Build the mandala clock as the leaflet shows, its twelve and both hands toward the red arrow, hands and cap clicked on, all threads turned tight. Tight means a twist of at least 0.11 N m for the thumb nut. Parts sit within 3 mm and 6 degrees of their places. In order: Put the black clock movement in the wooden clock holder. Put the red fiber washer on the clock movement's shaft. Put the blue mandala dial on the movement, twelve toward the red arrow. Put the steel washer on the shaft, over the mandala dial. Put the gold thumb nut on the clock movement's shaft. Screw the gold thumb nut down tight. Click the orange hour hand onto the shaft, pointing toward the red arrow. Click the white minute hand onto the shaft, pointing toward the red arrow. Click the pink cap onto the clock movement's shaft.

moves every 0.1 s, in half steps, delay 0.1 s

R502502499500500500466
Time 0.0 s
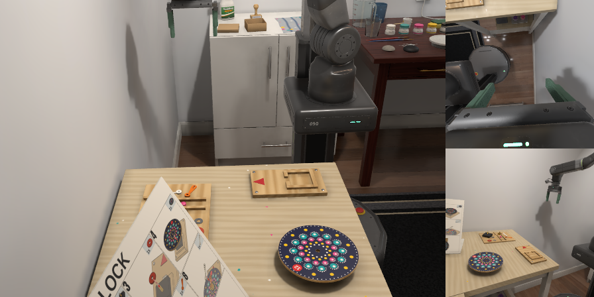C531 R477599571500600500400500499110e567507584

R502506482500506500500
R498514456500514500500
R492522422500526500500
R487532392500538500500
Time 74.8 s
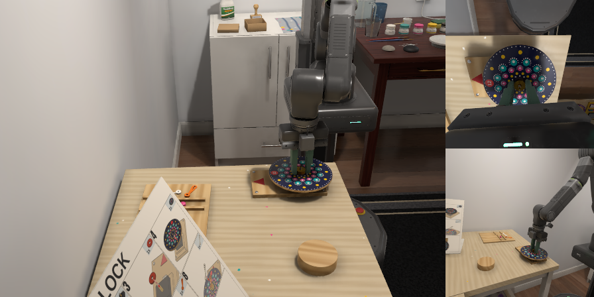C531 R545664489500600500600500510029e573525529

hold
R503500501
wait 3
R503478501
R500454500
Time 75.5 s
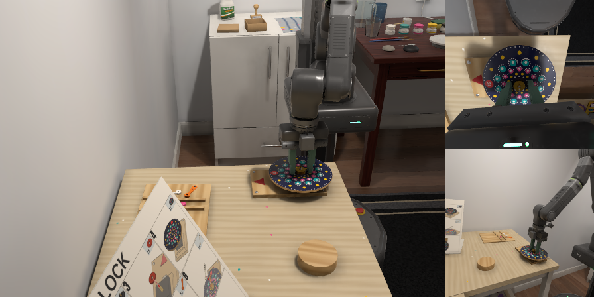C531 R545664489501600500600500509033e573525529

R487444500
R469452497501500502487
R438476489501502502500
R410500483500504500500
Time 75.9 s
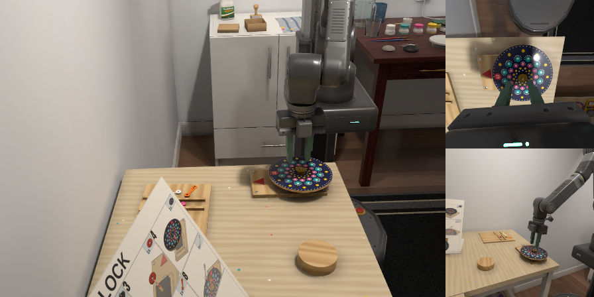C531 R541653488500600500600500509033e573521537

R390516481502506499500
R383520480500506500500
R382520480500506500500
R381518479499506503500
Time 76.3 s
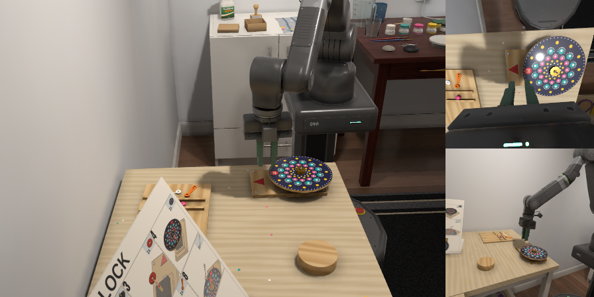C531 R519655484501600500600499505020e561526532

R381518479499508503500
R381520479501508502500
R383520480501506502500
R390518481498504501500
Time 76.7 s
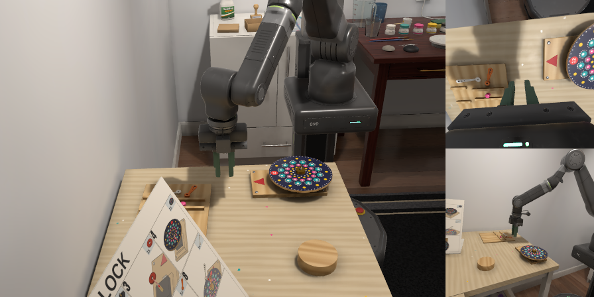C531 R493659479501600501600499500020e546537527

R416512487498504501500
R443508491
R475504497
hold
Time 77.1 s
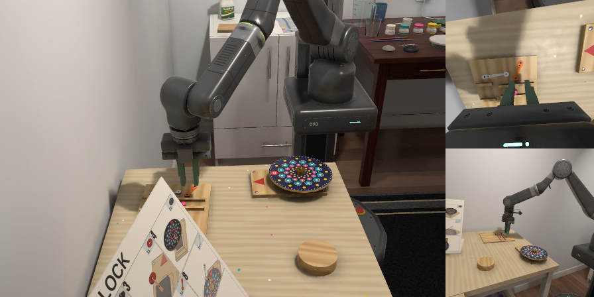C531 R474662476501600500600499497020e535547524

hold
hold
R503500501
R503510501
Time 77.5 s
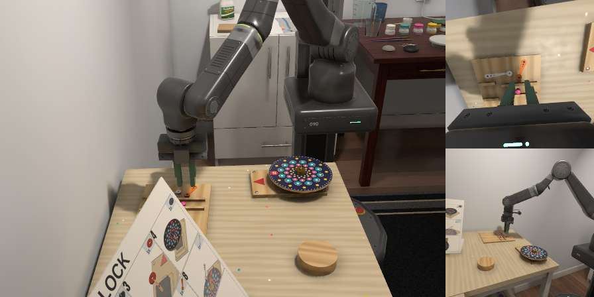C531 R473662476501600500600499497020e534547524

R502526499
R504534499
R503532501
R503526503
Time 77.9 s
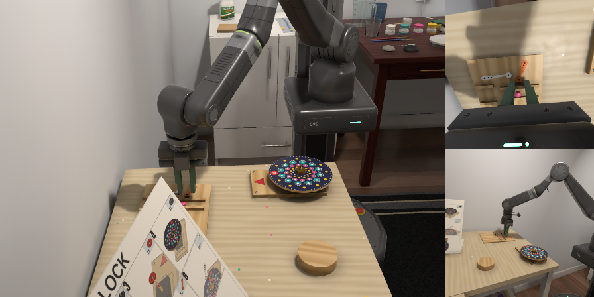C531 R473667475501600500600499497020e533550522

R503522503
R503516501
R503508501
hold
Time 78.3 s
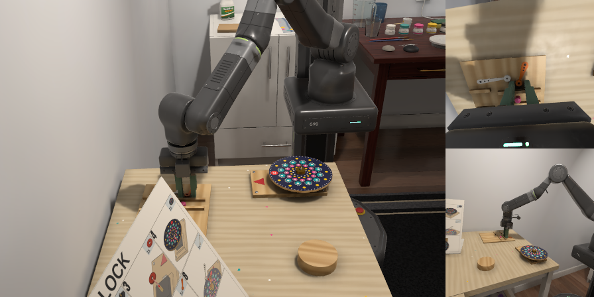C531 R473671475500600500600500497020e532552521

R503500503500500500479
hold
hold
hold
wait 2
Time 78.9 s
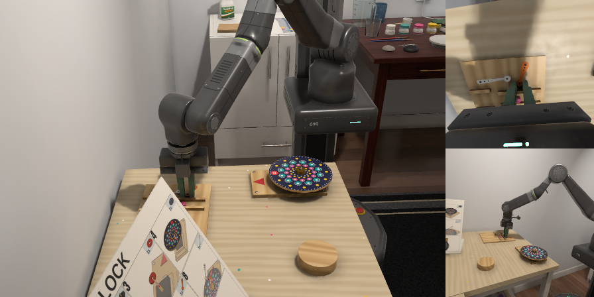C531 R473671475501600500600499497012e532552521

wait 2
R503474501
R507446502
R526436505
R547444510500492500500
R567462513500462500500
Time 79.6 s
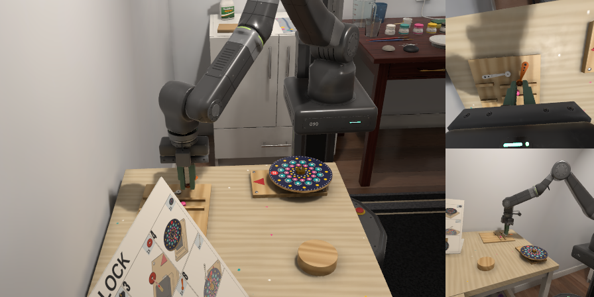C531 R476661476500600500600500498012e537544525

R583480516500428500500
R604488521500406500500
R618486524500400500500
R622484524500398500500
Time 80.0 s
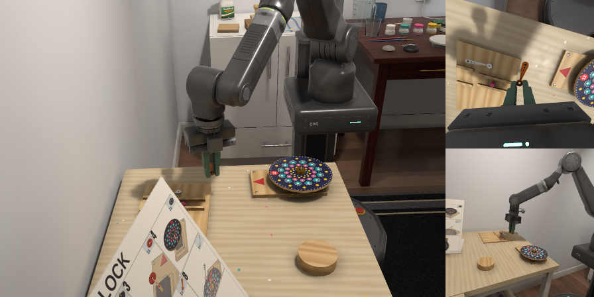C531 R495656479500600500586500550012e550533529

R621486525500396500500
R619486526502396499500
R621486525502398499500
R624484524500400500500
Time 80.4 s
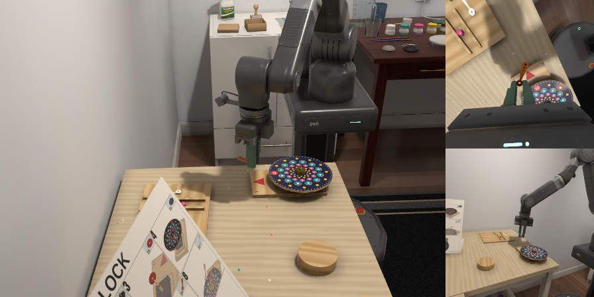C531 R517653484500600500537500593012e561526533

R622486524500406500500
R602488521502430499500
R571492514501456497500
R537498507501478497500
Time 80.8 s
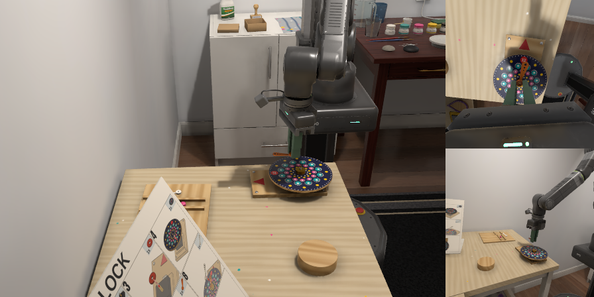C531 R541650489499600500472500596012e575519539

hold
hold
R501500502
R503504503
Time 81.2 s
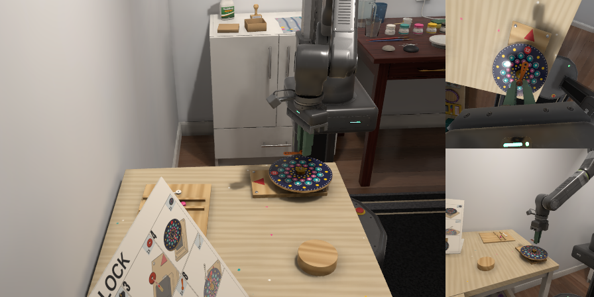C531 R546649489500600500463500593012e577518540

R501522504
R499540503
R499542503
R503532501
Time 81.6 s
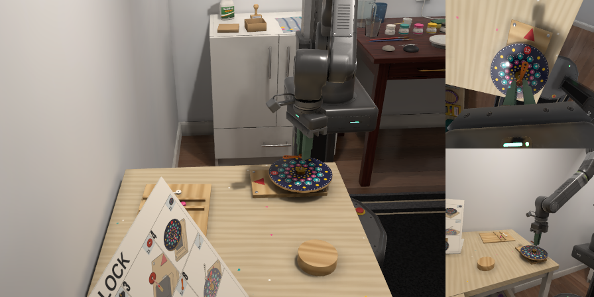C531 R546654490500600501463500593012e576520537

R503524501
R503520501
R503512501
R503506503
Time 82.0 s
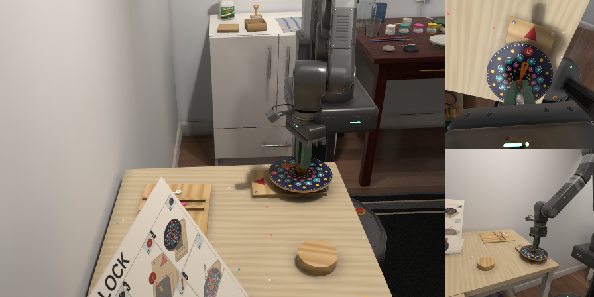C531 R545659489500600500463500593012e575523533

hold
hold
R503510501
R503518501
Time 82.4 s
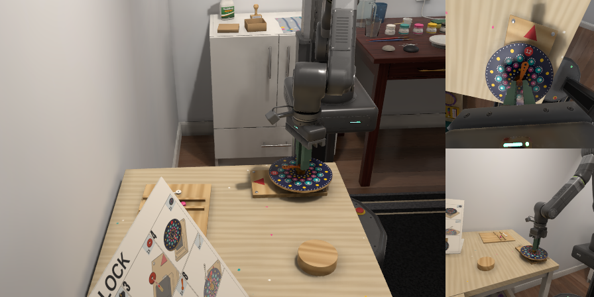C531 R546660490500600500463500593012e575523532

R503522501
R503524501
R503524501
hold
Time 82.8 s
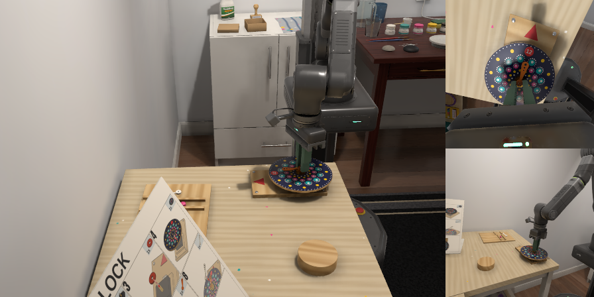C531 R546662490500600500463500593012e574524531

hold
R503512501
R503504501
R503502501
